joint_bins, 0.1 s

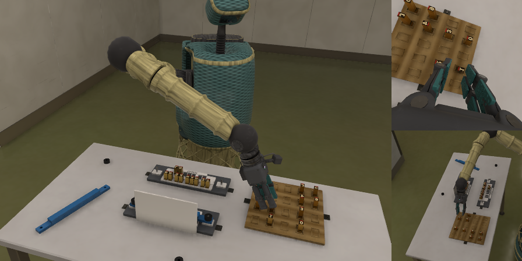R joints 125 19 53 97 131 42 -18, 775 98 978, 12 41 -91, 95 -30 -1, 34. Torso joints 544. Base. Camera 1622 -180 1703, -87 4 -49, 3 100 2

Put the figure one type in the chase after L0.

126 126 129 124 128 129 127 77 128 128 128 128
